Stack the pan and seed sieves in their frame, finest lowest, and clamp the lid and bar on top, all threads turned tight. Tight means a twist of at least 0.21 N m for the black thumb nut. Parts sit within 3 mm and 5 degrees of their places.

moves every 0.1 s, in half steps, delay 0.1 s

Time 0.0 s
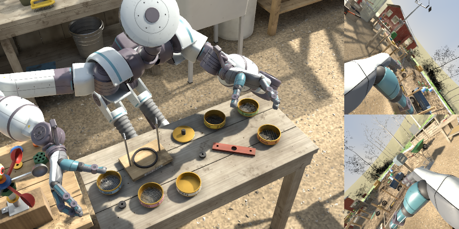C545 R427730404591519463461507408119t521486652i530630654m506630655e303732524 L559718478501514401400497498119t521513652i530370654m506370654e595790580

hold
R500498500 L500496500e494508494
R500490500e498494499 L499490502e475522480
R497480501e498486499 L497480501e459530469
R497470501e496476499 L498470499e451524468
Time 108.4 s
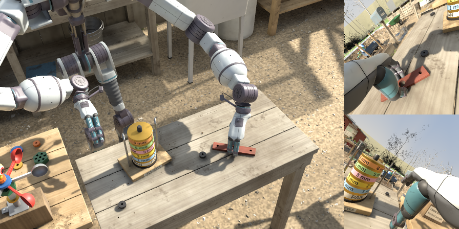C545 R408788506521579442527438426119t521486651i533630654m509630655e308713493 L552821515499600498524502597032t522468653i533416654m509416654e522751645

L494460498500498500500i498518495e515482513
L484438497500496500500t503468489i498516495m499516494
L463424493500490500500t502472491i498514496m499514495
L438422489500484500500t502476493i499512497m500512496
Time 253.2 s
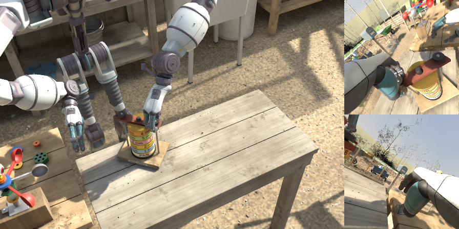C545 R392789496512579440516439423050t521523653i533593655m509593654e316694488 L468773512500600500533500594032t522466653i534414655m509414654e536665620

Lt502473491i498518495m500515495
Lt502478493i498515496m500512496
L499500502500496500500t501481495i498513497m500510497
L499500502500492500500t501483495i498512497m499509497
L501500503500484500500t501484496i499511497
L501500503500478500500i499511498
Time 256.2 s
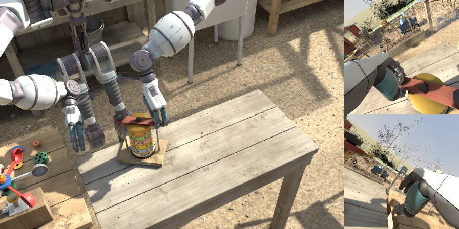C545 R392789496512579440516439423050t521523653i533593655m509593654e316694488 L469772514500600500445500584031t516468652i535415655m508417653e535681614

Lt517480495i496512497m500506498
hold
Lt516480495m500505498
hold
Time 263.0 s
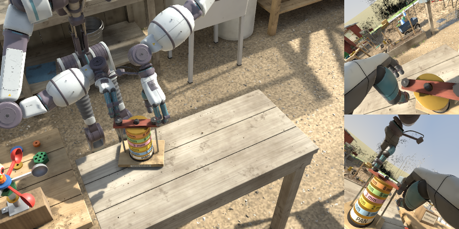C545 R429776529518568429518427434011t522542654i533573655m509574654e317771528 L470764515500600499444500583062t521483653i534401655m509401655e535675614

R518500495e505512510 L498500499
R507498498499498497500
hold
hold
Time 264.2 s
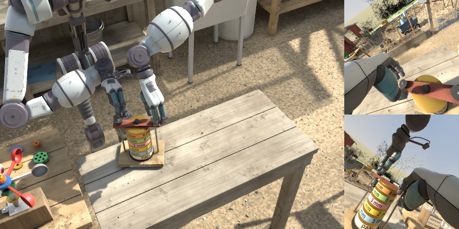C545 R433776528519567428517426435011t522542654i533573655m509574654e317773529 L468766513500600500444500583036t522471653i534414655m509414655e534677612

R495504490e479506512 Lt500492500i500505500m500505500
R494502486e477506514 Lt500497500i500504500m500504500
R497502482e479506512 Lt500496499i499503499m500503499
R499500483e483506514 Lt502483494i498510497m499509496
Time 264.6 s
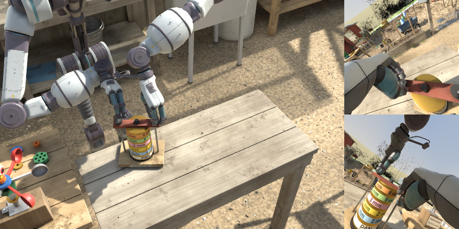C545 R432777526519567429518426435011t522542654i533573655m509574654e313774532 L468767513500600500444500583025t521465653i534420655m509420655e534677612

R501500484e485508514 Lt503470489i498515495m499514494
R500500487e485508514 L500500500t504470489i498515495m499514494
R499500489e488508513 Lt504469488i498516494m499515493
R497500489498498499500e484500505 L501500498500496500500t504468488i497518494m499517493
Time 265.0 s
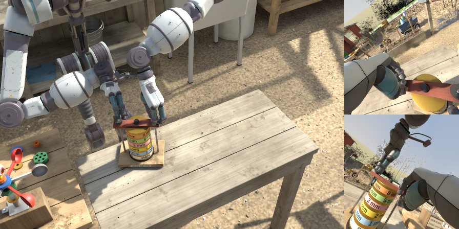C545 R432777523519567429518426435010t522542654i533573655m509572654e311775535 L468767513500600500444500583020t521461652i534422654m508421654e534678612

R498500485500496500500 L501500498500492500500t504470489i498517495m500516494
R496500480500492500500 L501502498500490500500t504471490m500515494
R495502475500490500500 L500504500500486500500t503476492i498513496m500513495
R494504471500488500500m501505503 L500510500503482499500t502485495i498508498m500511496
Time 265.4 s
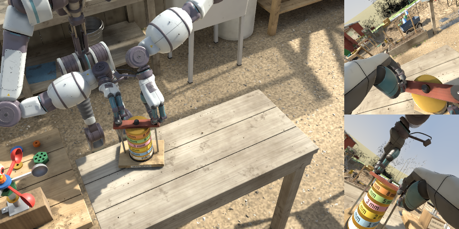C545 R431776521522567429520425436009t522542654i533573655m509570653e306773533 L468766513499600499440500580009t522454651i534427653m509423654e533678611

R496504465502488501500m501506503 L500510500503480499500t501492498i499504499m500508497
R498502460502486501500m501507503 L501510498503478499500t501497499i499502499m500506498
R500502460503484499500 L502510501502478501500t500499500i499500500m500504499e488504477
R502502461503484499500m501507503 L506510502502476501500t500502500i499499500m500502499
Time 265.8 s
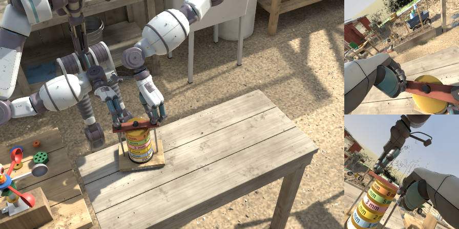C545 R430777515528566431525425439009t522542654i533573655m509571654e298766529 L467766513500600499429500570009t522455651i534427653m509424654e531679606

R503502463502484501500m500507503 L505510504503476499500t499503501i500499501
R503502463502484501500e465452470 L503512503503476499500t499505502i500498501m500501500
R504500461500484500500m500506502 L501512503503476499500
R505500462500484500500 L501512503502478501500t499505501m500499500
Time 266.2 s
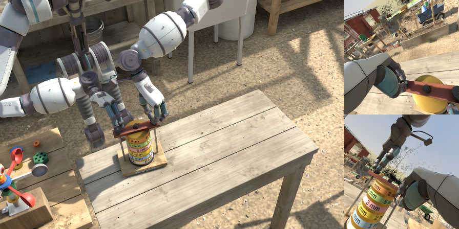C545 R430777509536567435532425442010t522542654i533573655m509572655e291757524 L468766513500600499418500558009t523456651i533427653m509425654e529680602

R507500464502486501500m500507502 L503512503502480501500t498504501i500496501
R508500469502488501500 L503514503503482499500t498505501m500498500e489506482
R506500473502490501500 L503512503503484499500e489502482
R506500479502492501500m501506501 L503514503503488499500
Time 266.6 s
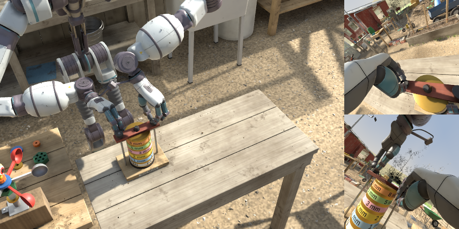C545 R431777503541567438537425445010t522542654i533573655m509573655e286751521 L467766512500600499411500546011t524456652i533426654m509423654e527681599

R507500483500494500500 L503514503503490499500
R505500489500496500500
hold
Lt498504501
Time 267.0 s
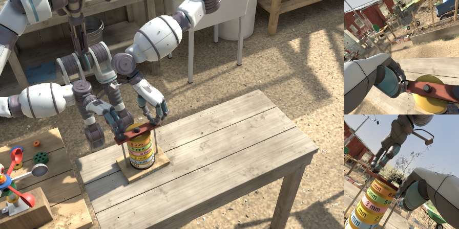C545 R431777501543567439539425446011t522542654i533573655m509574654e285749521 L467766512500600499409501541012t524456652i533426654m509423654e526681598

hold
hold
Rm500504502 L503510503t498507501i500494501m500497500
L501506503t498513502i500489501m500492500
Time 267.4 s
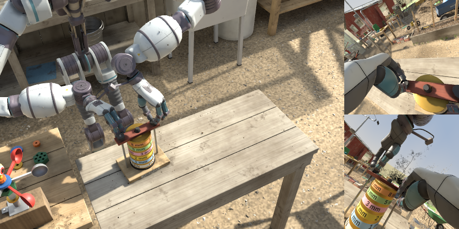C545 R432777501543567439539426446011t522542654i533573655m509575655e285749521 L467765512500600499409501541012t524457652i533425654m509422654e526681598

L498504499t498516502i500486501m500489500
Rm501503501 L495502494502500501500t498515501m500491500
L494498492t499508500
L494500494t500503500
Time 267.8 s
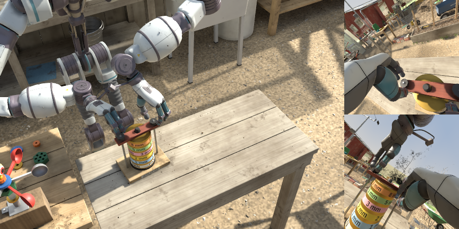C545 R432777501543567439539426446011t522542654i533573655m509574655e285749521 L467766512500600500409500541041t521473653i533412655m509411654e525681597

Rm500503501 L497506497
Rm500502501 L501510498
L502510501
L500510500
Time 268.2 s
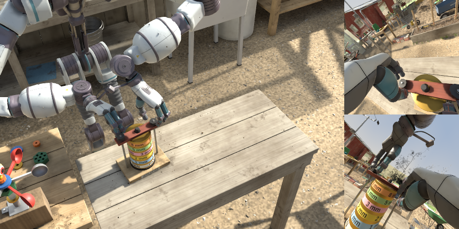C545 R432777501543567439539426446011t522542654i533573655m509574655e285749520 L466767511500600500409500541042t521474653i533411655m509411654e525682596

hold
Rm500502500 L500504500
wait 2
L502504501t500496500i500504500m500503500
L502506501t500495500i500502500m500501500
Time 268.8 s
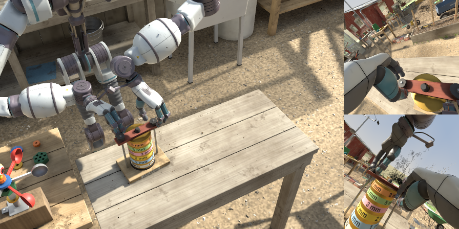C545 R432777501543567440539426446011t522542654i533573655m509574654e285749520 L466767511500600500409500541041t521473653i533412655m509411654e525683596

L502506501t501483497i500508499m500507499
Lt500498500i500502500m500502500
Rm500501501 Lt500498500i500505500m500504500
Lt500505501i500504500m500505501
